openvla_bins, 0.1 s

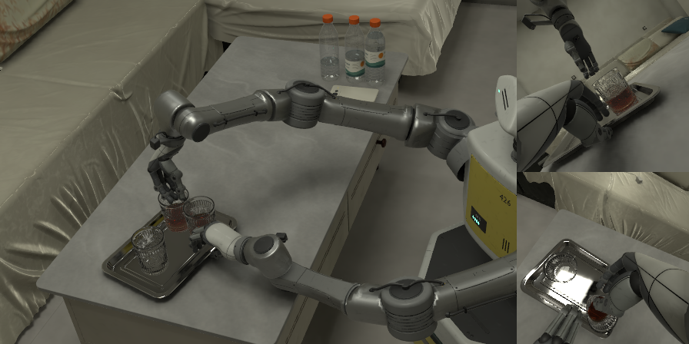R -201 58 1825, 39 89 25, -71 11 70, 19, tips 16 33 134, 25 68 135, 6 68 135, -11 69 132. L -125 189 1849, -42 43 80, 70 71 -2, 21, tips 15 -32 134, 25 -69 135, 6 -69 135, -11 -69 132. Camera 1754, -10 -78 -62

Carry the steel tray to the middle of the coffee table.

128 128 128 128 128 128 47 128 128 128 128 128 128 128 128 128 128 128 128 128 128 128 128 128 128 48 128 128 128 128 128 128 128 128 128 128 128 128
